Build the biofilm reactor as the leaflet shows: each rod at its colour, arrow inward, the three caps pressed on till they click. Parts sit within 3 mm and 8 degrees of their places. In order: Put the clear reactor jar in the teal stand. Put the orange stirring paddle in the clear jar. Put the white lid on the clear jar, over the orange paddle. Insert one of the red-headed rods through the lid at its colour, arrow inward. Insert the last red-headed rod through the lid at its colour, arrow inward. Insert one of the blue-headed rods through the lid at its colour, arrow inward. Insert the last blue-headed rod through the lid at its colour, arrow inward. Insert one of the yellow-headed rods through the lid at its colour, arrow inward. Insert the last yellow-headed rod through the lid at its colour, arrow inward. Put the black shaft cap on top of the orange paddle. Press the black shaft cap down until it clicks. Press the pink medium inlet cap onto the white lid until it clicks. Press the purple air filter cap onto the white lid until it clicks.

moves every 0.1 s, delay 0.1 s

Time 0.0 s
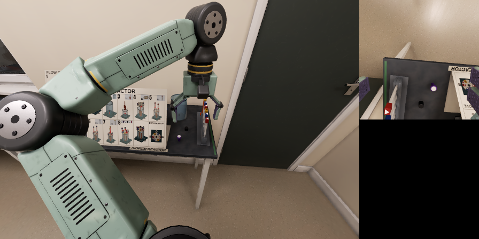C536 R514564328500600500400500499120e441539290

hold
R500497500
R500490500e500491500
R500482500e500482500
R500478500e500478500
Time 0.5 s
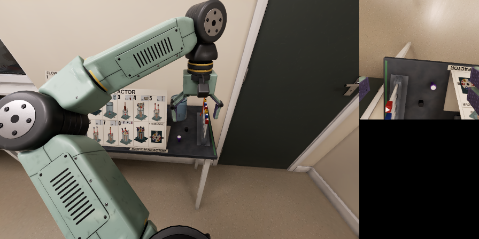C536 R514563328500600500400500499120e441540289

R500480500e500479500
R500484500e499482500
R500491500e499489500
hold
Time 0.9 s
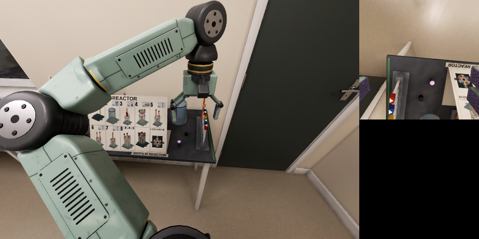C536 R514564328500600500400500499120e441540290

hold
hold
hold
R506497498499500497500
R512494495497501493500
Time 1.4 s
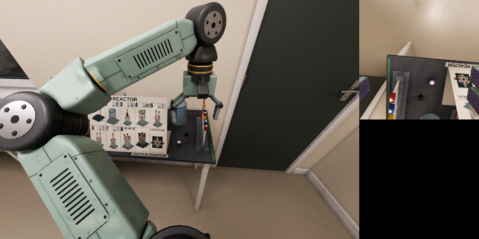C536 R514564328500600500400500499120e441539290

R520490491494502488500
R526486488491502484500
R530481483487503479500
R530477479484504477500
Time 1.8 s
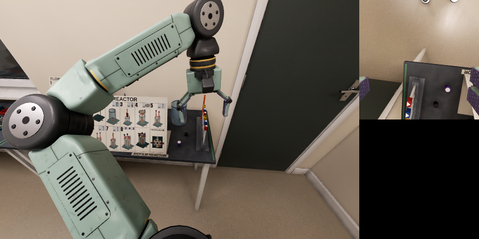C536 R522560325516598492401516500120e441542293

R526473478480505477500e501521516
R520471478477507477500e502523517
R512469479475509479500
R505469481473510481500
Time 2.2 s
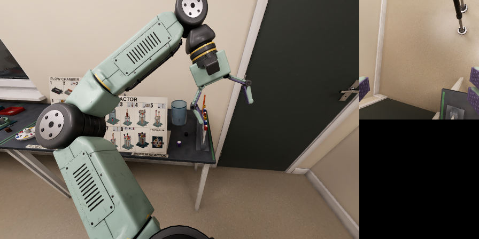C536 R533549316545582464412548498120e442551300

R498469484472513483500
R491471488471515485500e511531522
R484474493471518487500e513532521
R479477497472521489500e517530521
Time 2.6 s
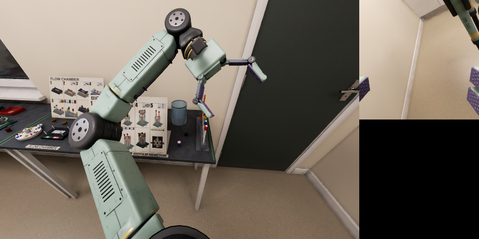C536 R533536309552548429426566489120e445563309

R474480502474524491500
R470483506476526493500
R468488509480528493500
R466491512483530493500e538537524
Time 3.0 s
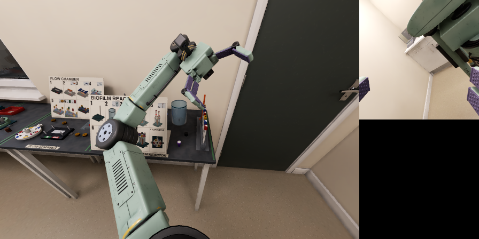C536 R522526309529509405431571486120e453575317

R466494513489530493500e561555528
R465498515493531492500e584561527
R466502516497531491500e594549518
R467505517501531489500e595531509
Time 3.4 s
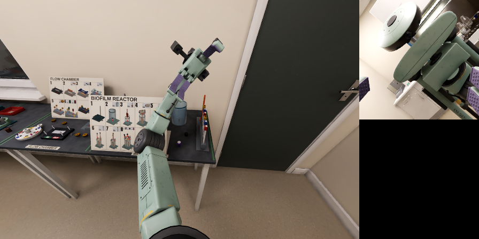C536 R507524314486491401437577502120e477596328

R470508518504529487500e591514500
R472512520506529485500e585501494
R476516522509529483500e582490488
R482518523510527481500e573481484
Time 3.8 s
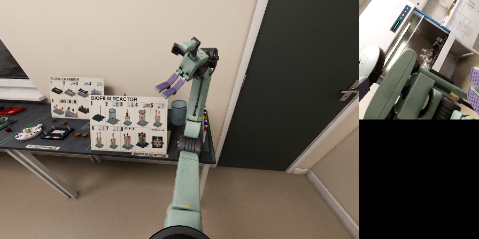C536 R494527322445502417459586529120e515603330

R489521525511527479500e570473479
R496525527511526477500e562470476
R505527528511524476500e555466473
R512529529510523475500
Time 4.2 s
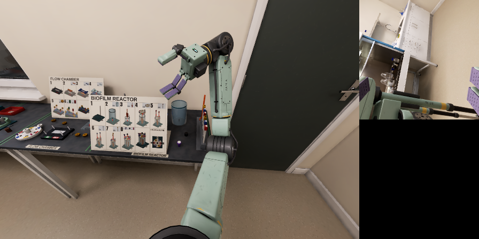C536 R489535333423533445500586551120e543593322

R520527526509521476500e544464468
R525526523508519476500e541462465
R532524521507517476500e535462463
R538524519506517475500e529461463
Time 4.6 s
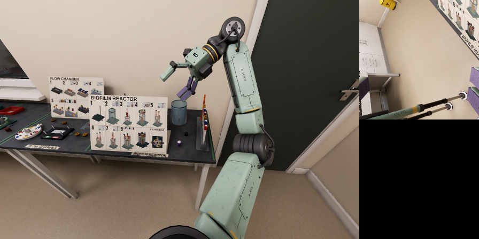C536 R496547345428565474544571554120e561579309

R543522516504516476500e525458459
R548520513504516476500e521454456
R550517508503515477500e515453455
R551515504501514478500e508457459
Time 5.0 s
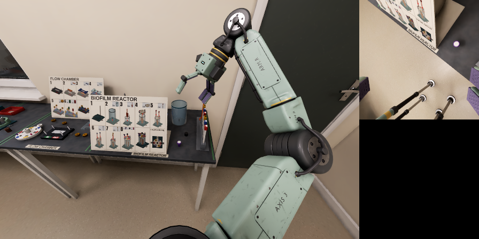C536 R514557352452587494577546544120e572561293

R554512501500513479500e504467467
R553509498500512480500
R548507495499511481500
R543505493498510484500
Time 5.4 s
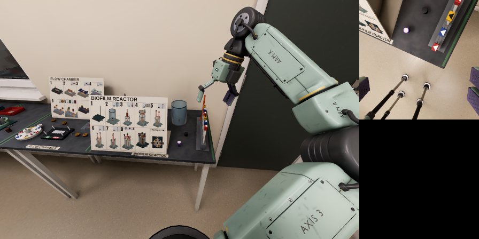C536 R537563353480598501594519527120e575548278

R532502493498507488500
R521500495499505492500
R511500497
hold
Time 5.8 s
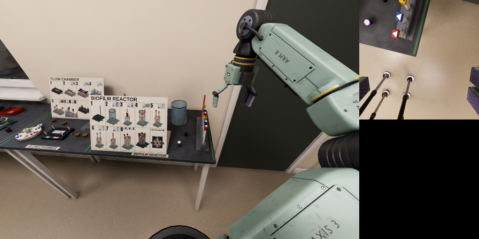C536 R551564350499600500599501516120e575544273

R500500500500500499500
hold
hold
hold
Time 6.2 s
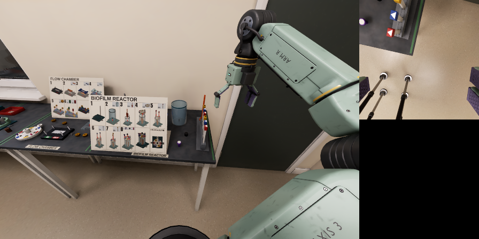C536 R552564350500600500599500515120e575543273

hold
B502503499
B504506498
B507510496
B509514495
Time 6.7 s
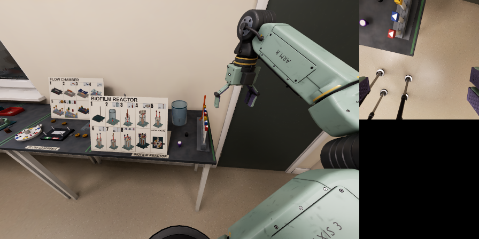C536 R552564350500600500599500515120e576543272

B512519493
B514523492
B517525491
B519528490
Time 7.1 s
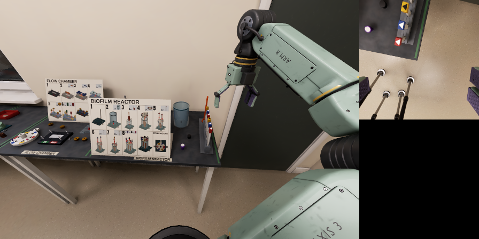C536 R552564350500600500599500515120e577543272

B521532489
B522535487
B524536487
B526538486
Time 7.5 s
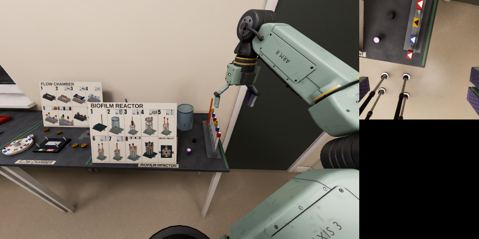C536 R552564350500600500599500515120e577543272

R500501501 B527541485
B528543485
B528543484
B529544484
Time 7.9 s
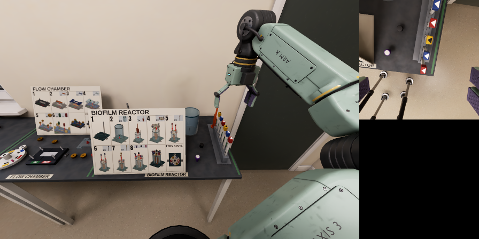C536 R552564350500600500599500515120e577544272

B529544484
B529544484
B530545484
B529543485
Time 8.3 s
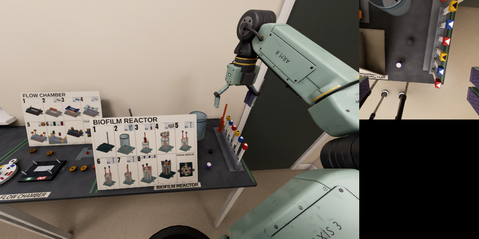C536 R552564350500600500599500515120e577544272

B528542485
B527541485
B526540485
B525538486
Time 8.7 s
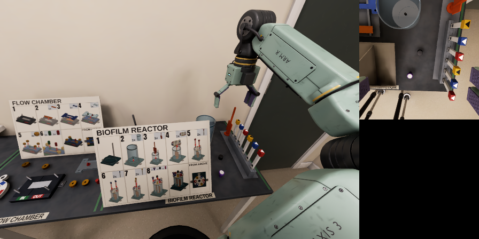C536 R552564350500600500599500515120e577544272

B523536487
B521532489
B519529489
B518526490
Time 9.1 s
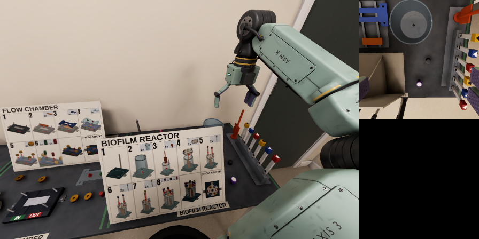C536 R552564350500600500599500515120e577544272

B515523492
B512519494
B510516494
B508512495
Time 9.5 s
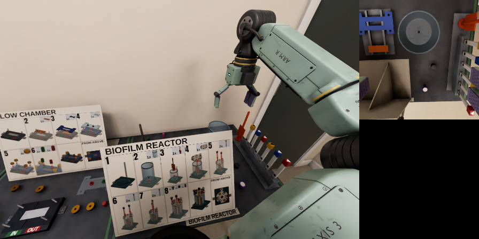C536 R552564350500600500599500515120e576544272

B505508497
B502504499
hold
hold
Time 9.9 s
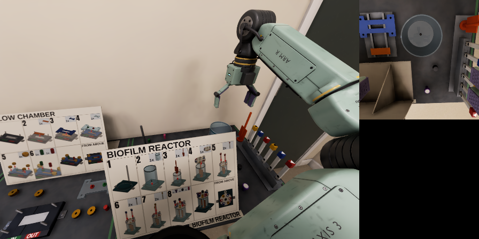C536 R552564350500600500599500515120e575544273

hold
hold
R500505502500503500500
R500511504500508500500
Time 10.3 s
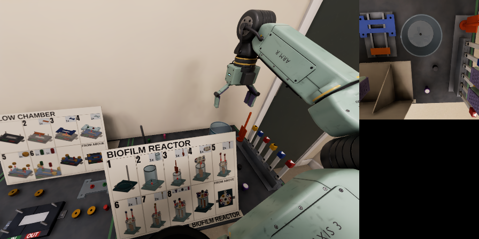C536 R552564350500600500599500515120e575544273

R500521509500515500500
R500531512500521500500
R499542517500528500500
R500548519500533500500
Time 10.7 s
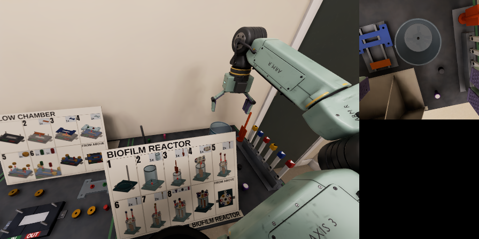C536 R552575354500600500599500490120e576546273

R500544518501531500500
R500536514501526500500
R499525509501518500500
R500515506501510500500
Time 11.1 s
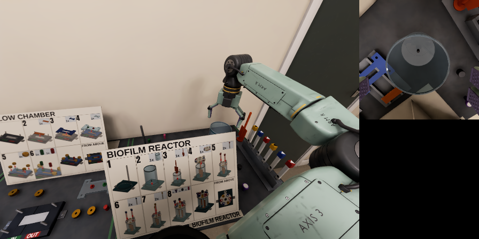C536 R552592361500600499586499449120e577550277

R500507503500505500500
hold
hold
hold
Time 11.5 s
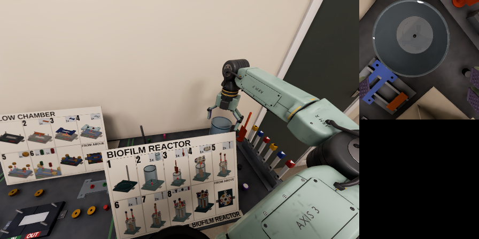C536 R552595362500600499583499444120e577552278

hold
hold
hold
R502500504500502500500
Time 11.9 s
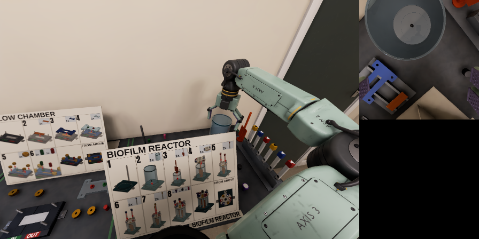C536 R552595362500600500583500444120e577552278

R504500510500504500500
R507500519500508500500
R510500527500511500500
R512500531501513500500
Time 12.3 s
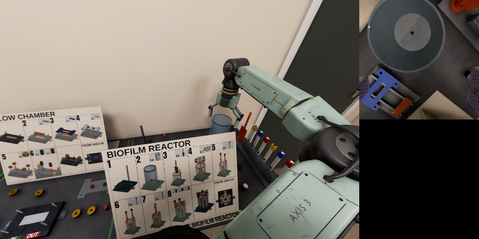C536 R554595368500600499578500437120e576552281

R511500530501513500500
R508500523501510500500
R505500514500506499500
R503500507
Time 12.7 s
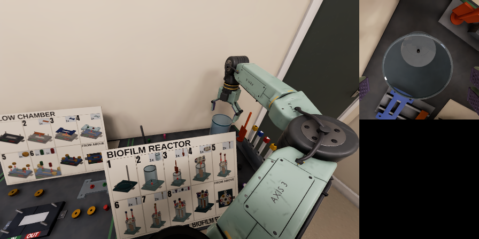C536 R558595379499600500567500425120e570553291

hold
R500500500501500500500
hold
R500501500
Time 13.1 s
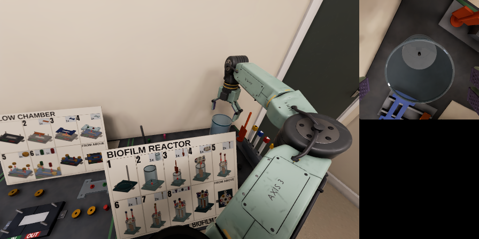C536 R558595380500600500565500424120e569553292

R500505500
R500510499
R500518499
R500524500
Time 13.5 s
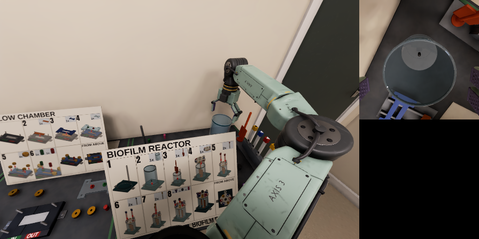C536 R558598380500600500565500424120e570553292

R500526500
R500524500
R500517500
R500510500
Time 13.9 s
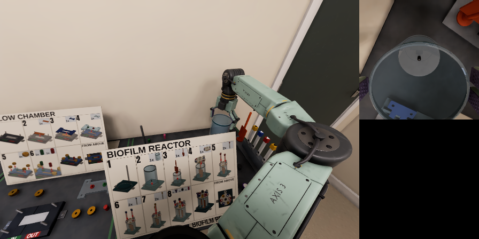C536 R558608380500600500565500424120e572558291

R500504500
hold
hold
R500500500500500500475
hold
